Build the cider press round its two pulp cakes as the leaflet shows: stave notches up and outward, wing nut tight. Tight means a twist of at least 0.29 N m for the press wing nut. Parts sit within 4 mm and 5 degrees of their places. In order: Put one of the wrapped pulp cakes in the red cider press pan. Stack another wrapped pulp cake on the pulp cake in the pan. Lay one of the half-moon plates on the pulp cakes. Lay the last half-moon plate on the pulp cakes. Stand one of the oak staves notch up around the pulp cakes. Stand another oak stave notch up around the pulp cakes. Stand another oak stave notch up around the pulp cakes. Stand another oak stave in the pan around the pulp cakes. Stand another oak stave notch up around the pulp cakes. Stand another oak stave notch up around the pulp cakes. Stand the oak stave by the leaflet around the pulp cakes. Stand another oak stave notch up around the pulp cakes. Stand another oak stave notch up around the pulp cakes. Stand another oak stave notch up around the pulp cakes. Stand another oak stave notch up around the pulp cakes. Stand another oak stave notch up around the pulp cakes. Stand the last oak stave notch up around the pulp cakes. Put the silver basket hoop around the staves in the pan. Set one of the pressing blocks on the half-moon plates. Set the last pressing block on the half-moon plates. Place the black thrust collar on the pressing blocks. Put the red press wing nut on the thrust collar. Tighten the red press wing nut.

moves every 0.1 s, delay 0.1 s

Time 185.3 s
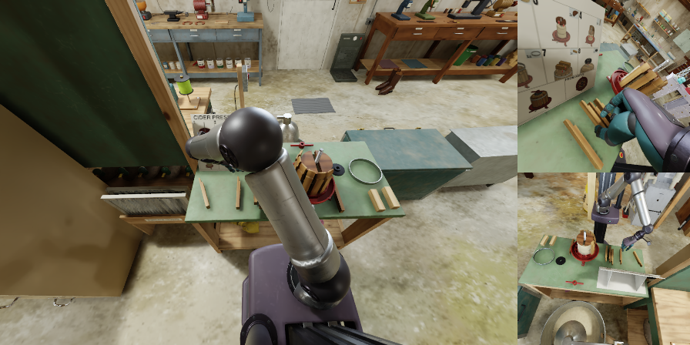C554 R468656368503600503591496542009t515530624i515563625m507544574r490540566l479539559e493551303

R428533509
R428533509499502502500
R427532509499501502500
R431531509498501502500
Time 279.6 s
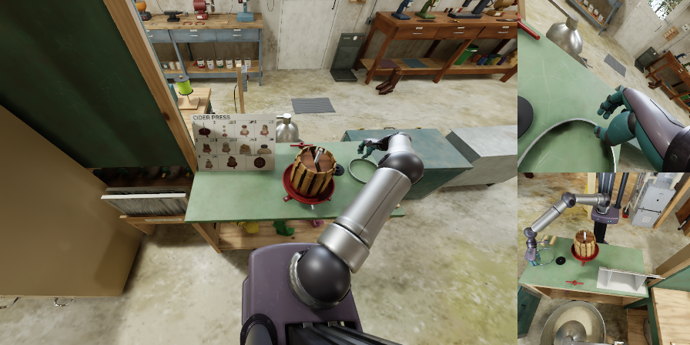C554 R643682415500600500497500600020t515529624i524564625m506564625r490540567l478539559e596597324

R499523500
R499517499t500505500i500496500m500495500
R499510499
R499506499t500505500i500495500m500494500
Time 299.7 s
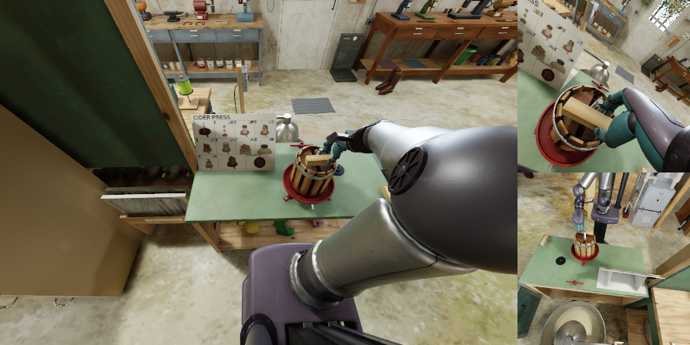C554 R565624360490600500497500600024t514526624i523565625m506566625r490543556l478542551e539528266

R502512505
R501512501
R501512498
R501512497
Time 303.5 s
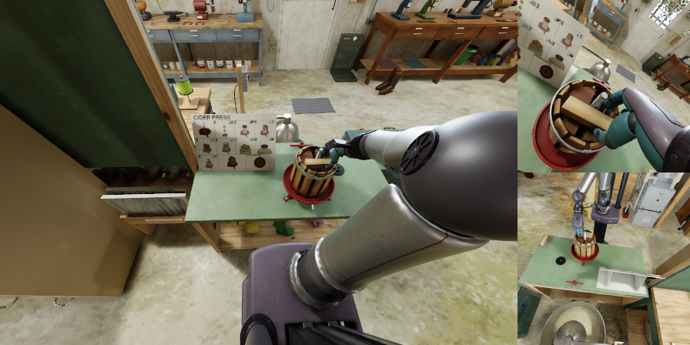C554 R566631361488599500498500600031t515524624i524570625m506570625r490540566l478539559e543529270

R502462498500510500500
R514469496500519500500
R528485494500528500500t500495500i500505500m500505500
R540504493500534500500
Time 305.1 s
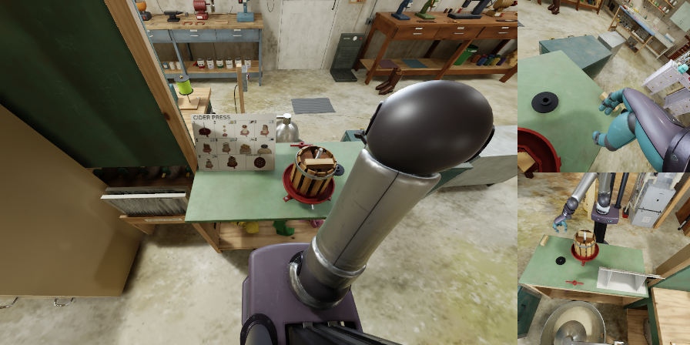C554 R613646354497599511598501520041t515519624i524575625m506575625r490540566l478539559e544534293

R557534490499523499500
R562537489500514499500
R565540489
R567541488
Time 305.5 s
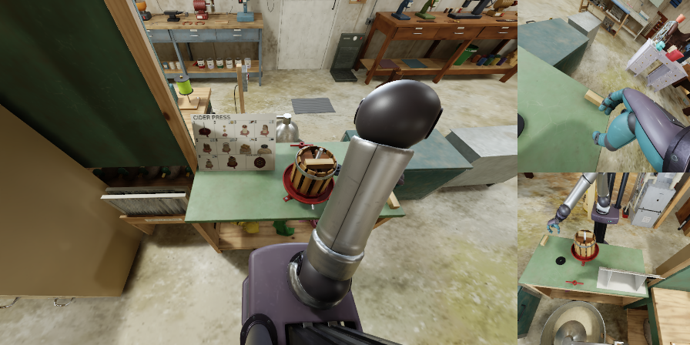C554 R629656352500599510600500501041t515519624i524575625m506575625r490540566l478539559e549541306

R567541488
R563538488
R556534490
R544527492
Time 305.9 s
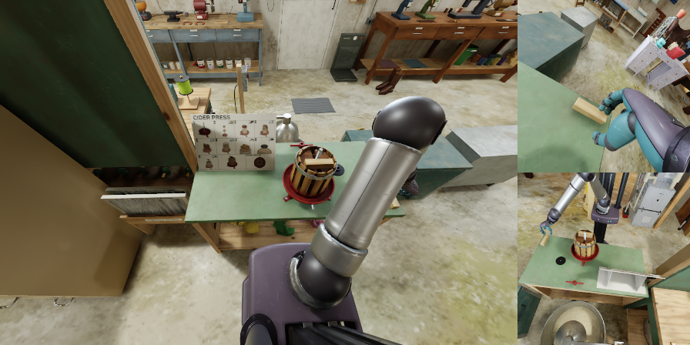C554 R652670348500599510600500499041t515519624i524575625m506575625r490540566l478539559e570554315

R532520494
R519511496
hold
R503501499
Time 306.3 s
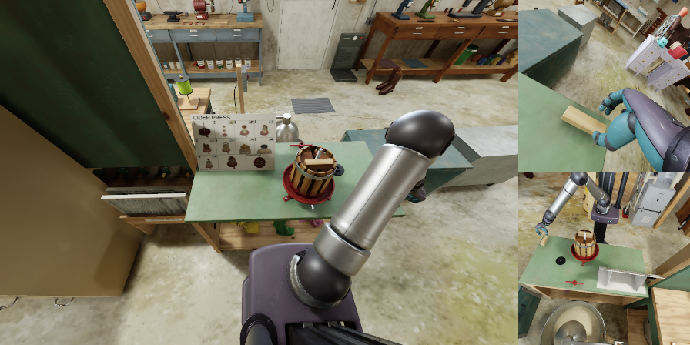C554 R660675347500599510600500499041t515519624i524575625m506575625r490540566l478539559e577559315

hold
hold
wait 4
R498498499
hold
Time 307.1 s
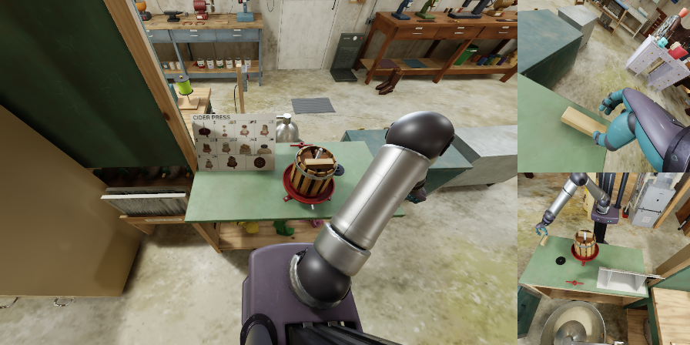C554 R661675347500599510600500499041t515519624i524575625m506575625r490540566l478539559e577559316

hold
hold
hold
R499507499
R499514499
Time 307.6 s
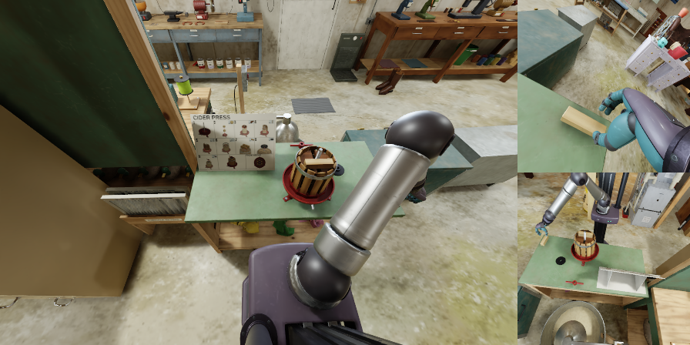C554 R660675347500599510600500499041t515519624i524575625m506575625r490540566l478539559e577559316

R499523499
R499527499
R499524498
R499518498t500505500i500495500m500495500
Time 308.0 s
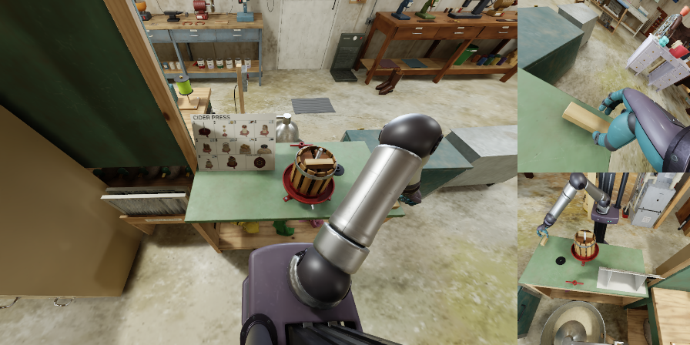C554 R660683347500599510600500499041t515519624i524575625m506575625r490540566l478539559e578565321

R499510499
R499506499i500495500m500495500
R500503499500500500500t500503500i500495500m500495500
R500501499t500503500i500495500m500495500
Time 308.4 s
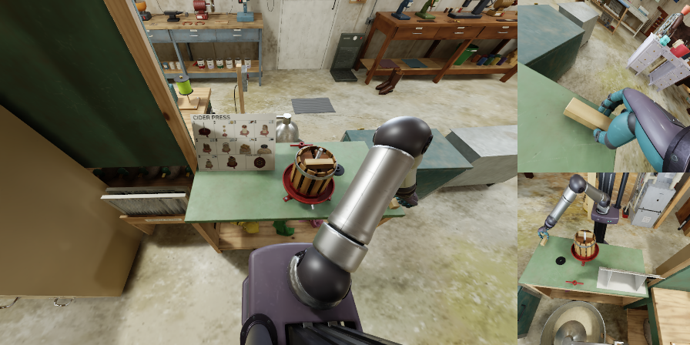C554 R660686347500599510600500500030t515524624i524569625m506569625r490540566l478539559e578568323

Ri500495500m500495500
Rt500499500i500499500m501500500
Rt501510498i499496499m500496498r500500499l501500499
Rt502521494i499491497m500491496r500500497l501500497
Rt503528491i498487496m499487495
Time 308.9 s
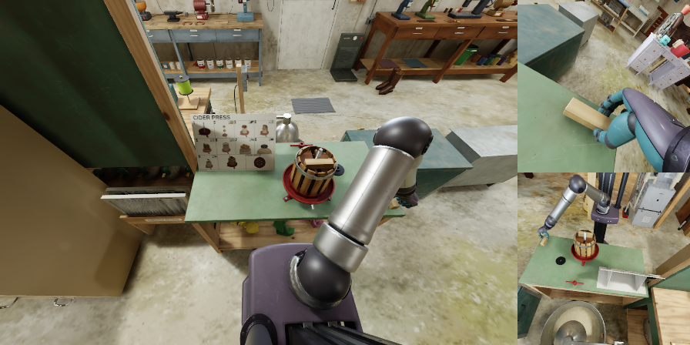C554 R660687347500599510600500500026t515525624i524566625m506566625r490540566l479539559e578568323

Rr500500497
Rt503527491i498486496m499486495r500500497l501501497
hold
R499496499r500500497
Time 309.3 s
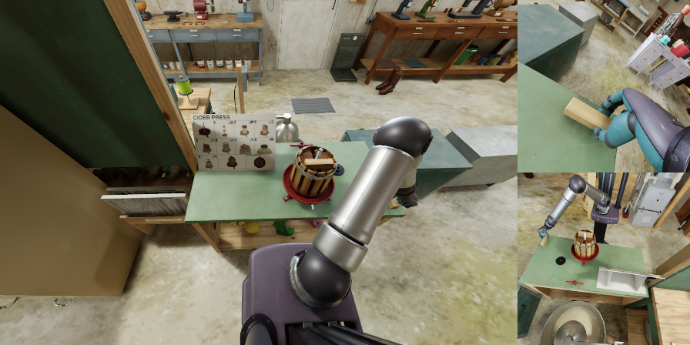C554 R660687347500599510600500500024t515526624i523565625m506565625r490540562l479539555e578568323

R499492499m500487495r500500497l500500498
R499483499500499500500
R498474499500498500500
R495463501500494500500r500501498l500501498
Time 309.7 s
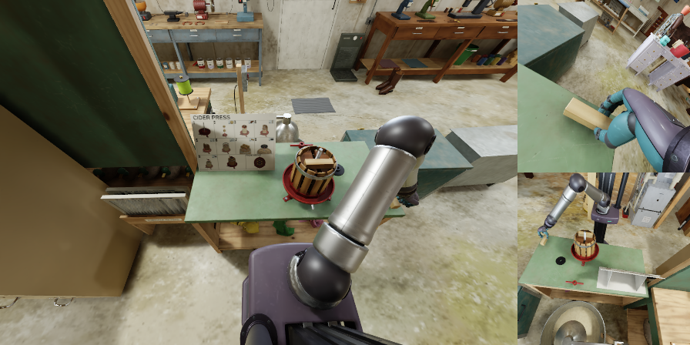C554 R660683347500599510600500500024t515526624i524565625m507565625r490540559l479540553e578565320

R490455503500489500500
R483446505500483500500
R475439508501477501500r500501499l500501499
R467434510500474501500e498454422
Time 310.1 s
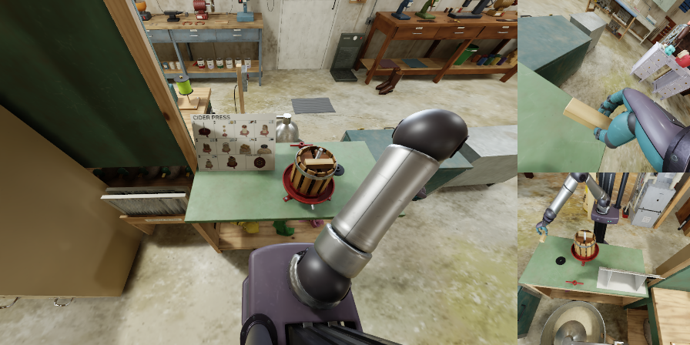C554 R656668348498599510599500515024t515526624i524565625m507565625r490541557l479541551e577552307

R462430511500472500500e497459417
R459428513500471500500r499502499e493466419
R457427514500470500500e491473424
R455428514501470500500
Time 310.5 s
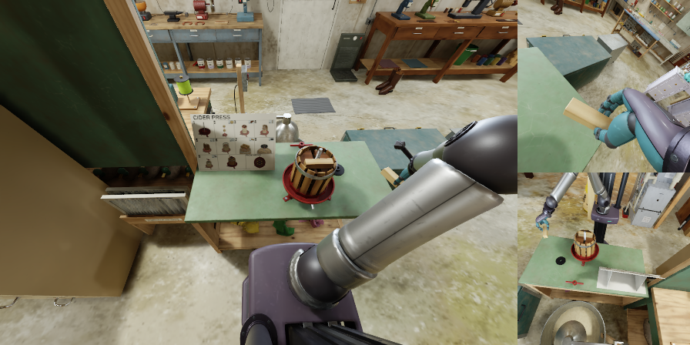C554 R645649352496600509591500541024t515526624i524565625m507565625r490542556l478542551e576542288

R454429515501470500500
R449435517501470501500
R442444519500470501500
R434457522500470501500
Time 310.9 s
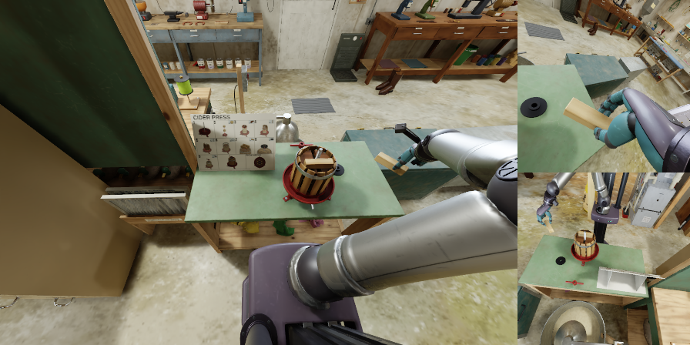C554 R628625357493600507571500570024t515526624i524565625m507565625r490543556l478542551e570535266

R427471524500470501500e492497481
R423484526500470501500
R421493526500470501500
R420497526501470502500
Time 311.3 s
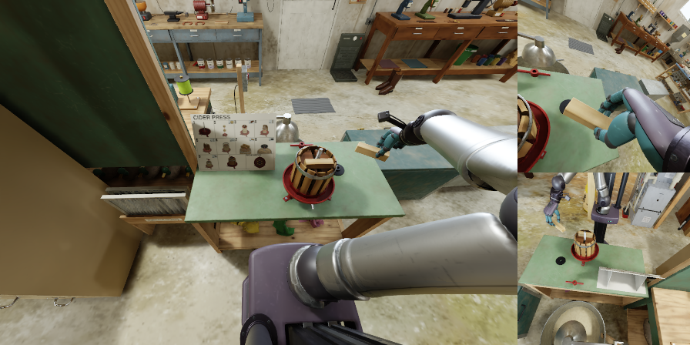C554 R605618365492600504545500589024t515526624i524565625m507565625r490543556l478542551e567534262

R420499526501470502500
R421500526501471502500
R424501524500472501500
R431505519500476501500e517507515
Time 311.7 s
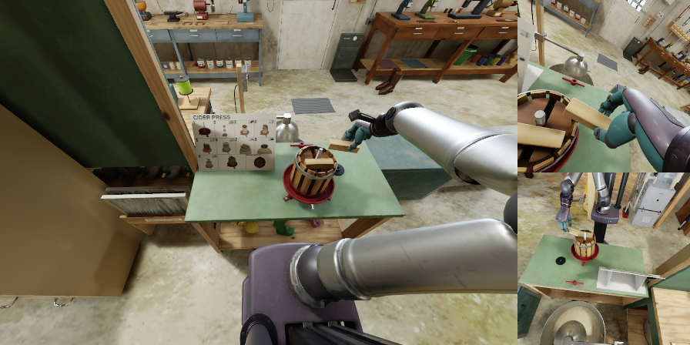C554 R583618372490600502518500598024t515526624i524565625m507565625r490543556l478542551e569535262

R442509513500481500500e513506514
R458514505500488500500
R475516498
R488514494500497501500
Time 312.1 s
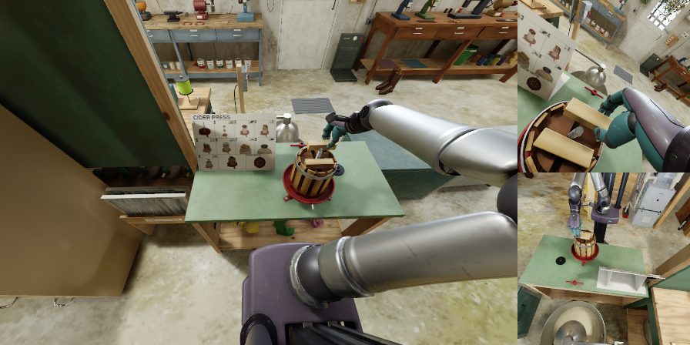C554 R565622376490600499497501600024t515526624i524565625m507565625r490543556l478542551e574537267

R496509495
hold
hold
hold
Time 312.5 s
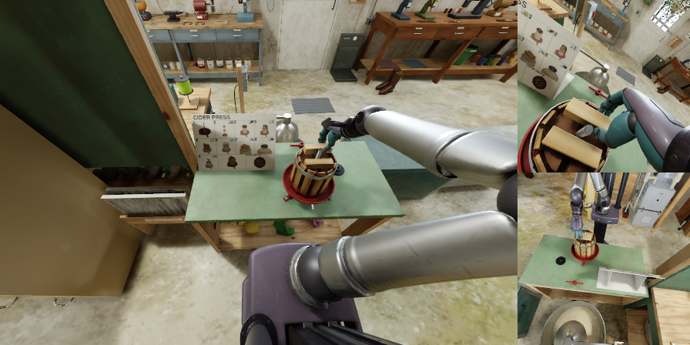C554 R564624375489599499496501600024t515526624i524565625m507565625r490543556l478542551e574537267

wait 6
R501500499
hold
hold
R500499499
hold
hold
R499502497501501500500
R499506495502502500500
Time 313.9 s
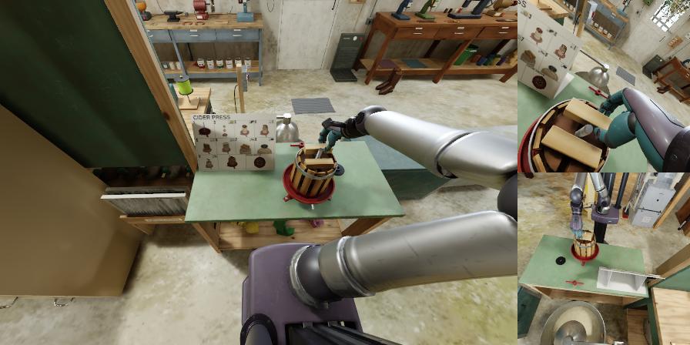C554 R564624375489599499496501600024t515526624i524565625m507565625r490543556l478542551e575537267

R499509495
R499511496
R500512499
R500513500
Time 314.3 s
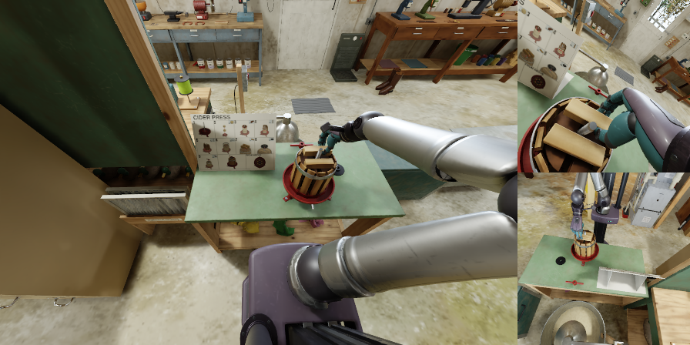C554 R564628374489599501498499600024t515526624i524565625m507565625r490543556l478542551e574537267

R500512501
R500510501
R499506500
hold
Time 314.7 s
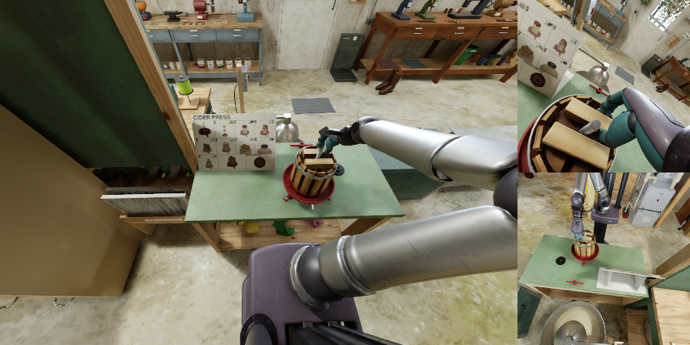C554 R564631375489599501498499600024t515526624i524565625m507565625r490543556l478542551e575538269

R500501499
hold
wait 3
Rt502514496i499493498m499493497
Rt500499500i500499500m500499500
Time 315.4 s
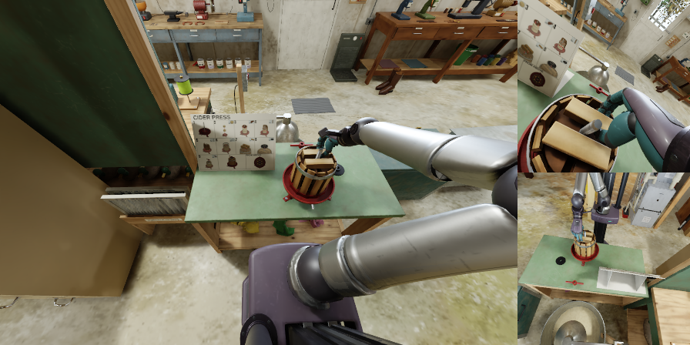C554 R564632375489599501498499600024t515526624i524565625m507565625r490543556l478542551e576538269

Rt500498500i500502500m500502500
Rt500497500i500504500m500504500
hold
Rm500502500
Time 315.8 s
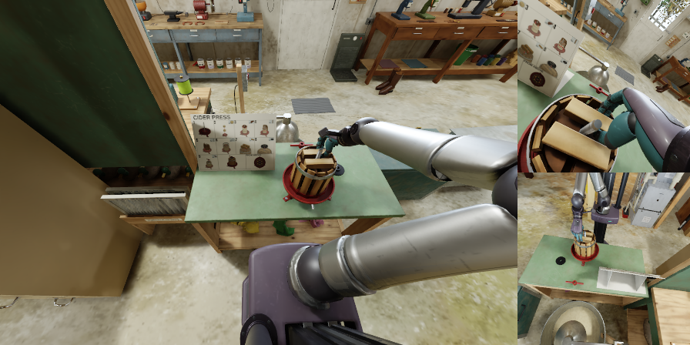C554 R564632375489599501498499600030t515523624i524568625m507568625r490543556l478542551e576538269

Rt500501500i500502500m500501500r500499502l500499501
Rt500501500i500501500m500501500r501497503l501498505
Rr500498506l500499504
Rr500499504l500499503
Rl500500502
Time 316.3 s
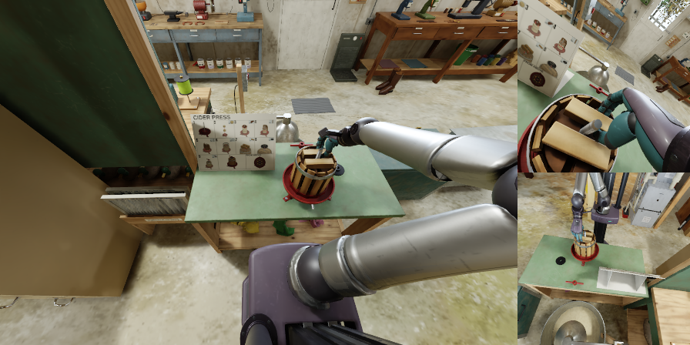C554 R564632375489599501498499600032t515523624i524570625m506570625r490540560l478540555e576538269

Rr500500502
R500498499r500500502l501500502
R500494499r500500502
R499488499r500500502l500500502
R499479499l500500501
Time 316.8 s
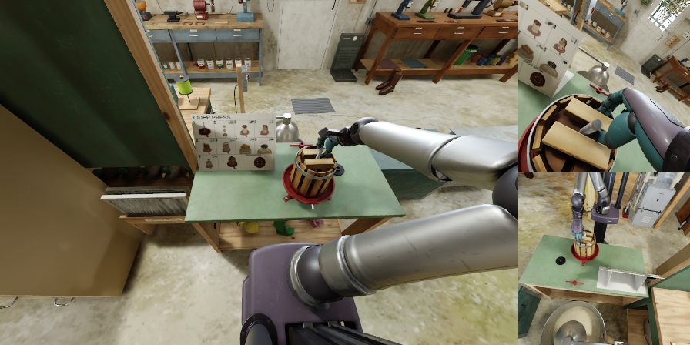C554 R564631375489599501498499600032t515523624i524570625m506570625r490540563l479540557e575538269

R499470499
R500461499l501500501
R500456500r500500501
R500459500
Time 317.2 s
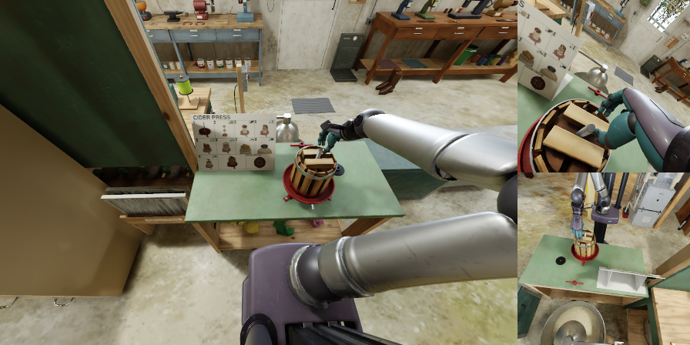C554 R564622375490599501498499600032t515523624i524570625m506570625r490540565l479540558e572536265

R500467499r500500501l500500501
R500479499
hold
hold
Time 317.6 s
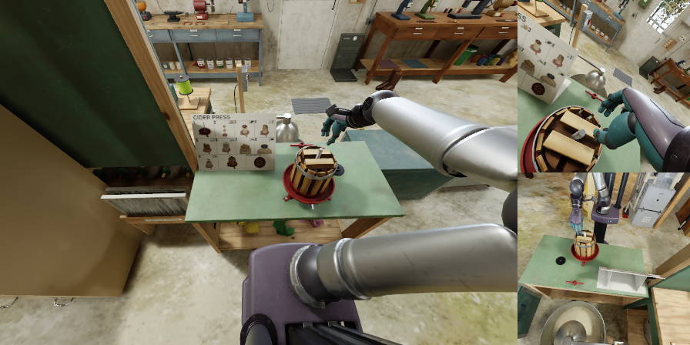C554 R564612375490599501498499600032t515523624i524570625m506570625r490540566l479539559e569535262

hold
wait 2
Rt500496501i500505501m499496498
Rt500486502i498517502m499483487
Rt500474501i496528500m499474467
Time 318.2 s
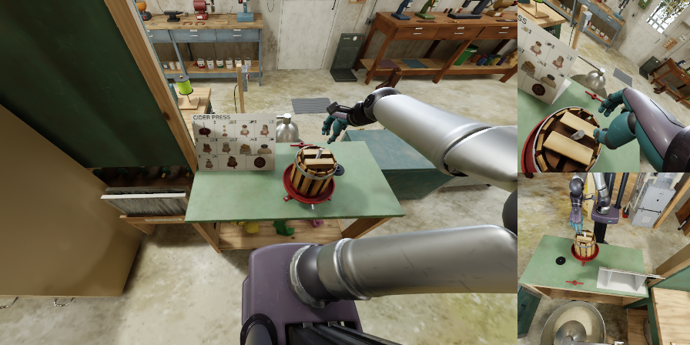C554 R564611375489599501498499600033t515522624i524571626m506569625r490540566l479540559e569535262

Rt500470498i493528497m500480461
Rt500478497i494519496m501491469
Ri495509498m501499481
Ri498503499m501499490
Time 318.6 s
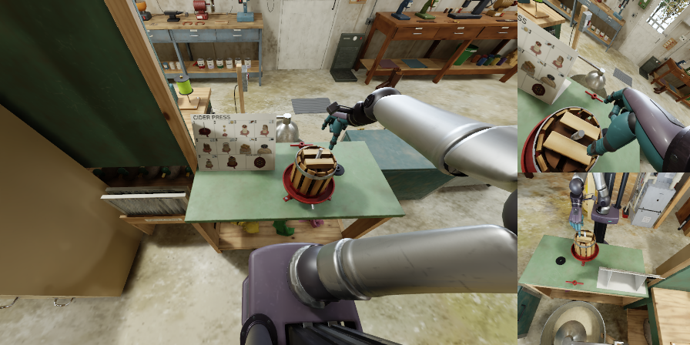C554 R564611375489599501498499600066t515492624i517603625m506544584r490540566l479540559e569535262

hold
R501500500t500510501i500495501m500500498
R505504505500498501500t500516500i499488501
R511510512500496502500t500515497i499489500
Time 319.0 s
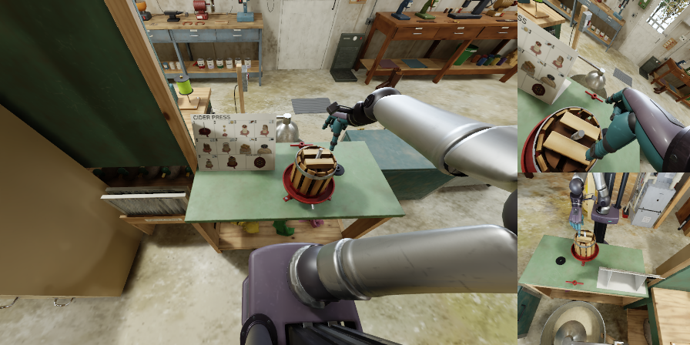C554 R564611375489599501498499600063t515494624i515599626m506543574r490540566l479540559e570535263

R522519523500494503500t500512492
R532528534500491504500t501513484i500492490
R540536543499489505500t501510486i501489483
R545542549499487506500t500505491i501490483e568562553
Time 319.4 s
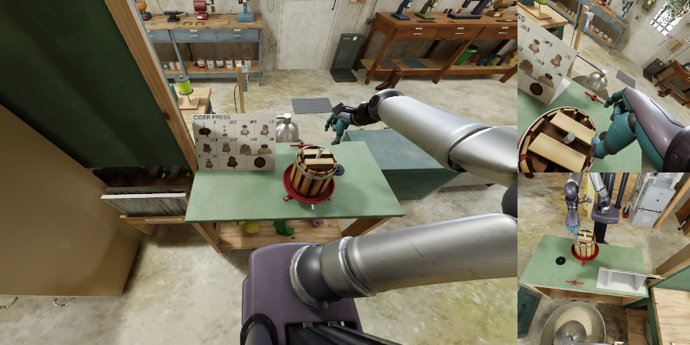C554 R569615381487599500492499600040t516510616i514588624m506544574r490540566l479540559e580540269

R547545551499487507500t499502498i500499499e562571556
R547548550499487507500t500508498i500496503m500500498r500500498l500500499e552576557
R546554543498487507500t500501500i500498499m500500499r500500501l500499500e541578554
R544560534498487506500t501506499i502491493m500500498r500500499l500500499
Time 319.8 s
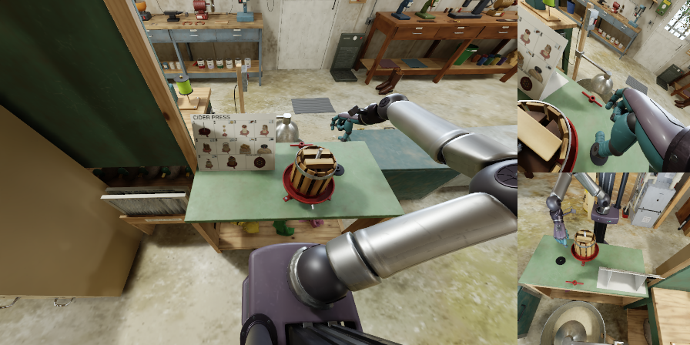C554 R585631398478598495476499597026t516519607i515578614m506544573r490540565l479539559e603567290

R540567519498487506500t501509499i503488492m500500497r500500497l501500497
R535572505498486506500t500497500i500503498m500500501r500500501l501500501
R529575493498486506500r500500502
R524575485498487506500r500500502l500500502
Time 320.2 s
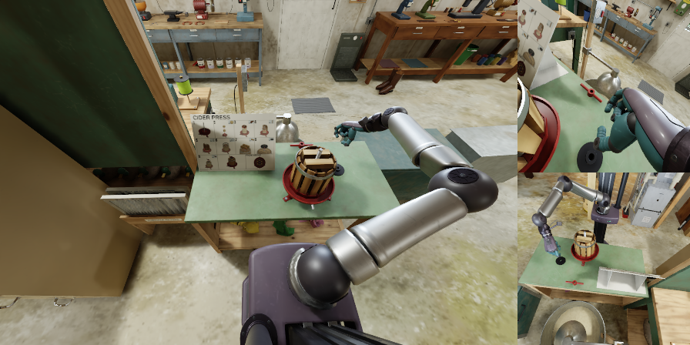C554 R598652405473596489462500592020t516522607i517572607m506544572r490540565l479539558e610590301

R520570482498488505500
R517563481498489505500
R514549485498492503500
R510536488498495502500e500530505
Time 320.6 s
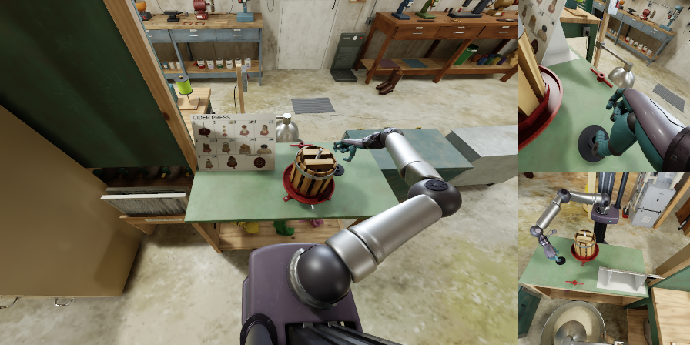C554 R604672400469594483451500587029t516517607i516578607m506544574r490540566l479539559e612603304

R505521493
hold
hold
hold
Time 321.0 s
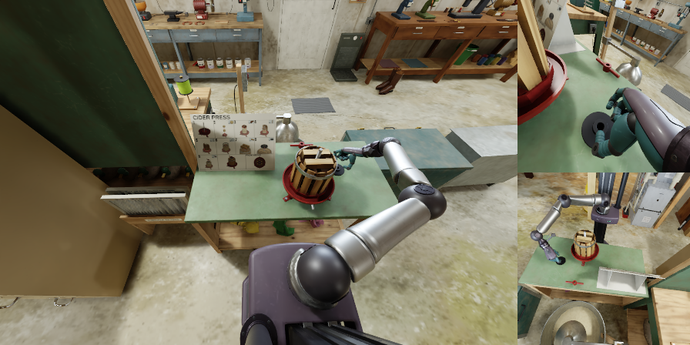C554 R606682397468593480447500585029t516517607i516578607m506544574r490540566l479539559e612611305

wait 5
R499498499
hold
hold
R498506498
R498514498
R497523498
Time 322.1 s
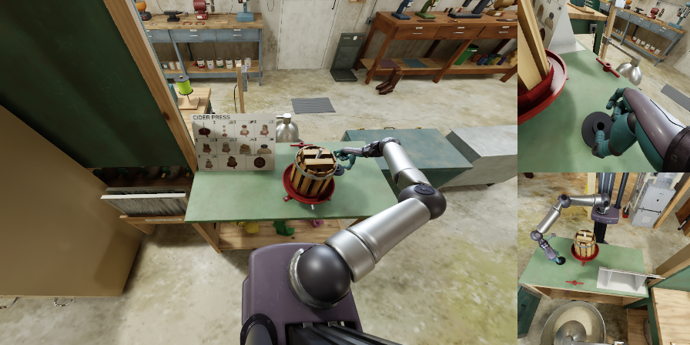C554 R606682397468593480447500585029t516517607i516578607m506544574r490540566l479539559e612611305

R498527498501499500500
R498524498
R499518498t501506499i501495500
R499511499
